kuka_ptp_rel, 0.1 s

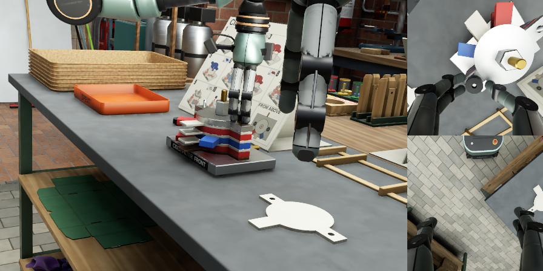R joints 43 -17 72 -14 -115 -84, 599 -108 230, 0 0 -100, 0 100 0, 126, tips 0 -75 146, 12 74 147, -12 74 147. L joints 22 26 79 24 -103 -99, 523 414 113, 0 0 -100, 8 100 0, 33, tips 0 26 145, 12 -24 146, -12 -24 147. Torso joints 813. Base. Camera 572 -516 317, -12 96 -27, 99 15 9

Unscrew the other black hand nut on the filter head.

L: PTP_REL {A1 0.15, A2 -0.07, A3 -0.08, A4 -0.13, A5 -0.23, A6 -12.39}
L: GRIP(32.4)
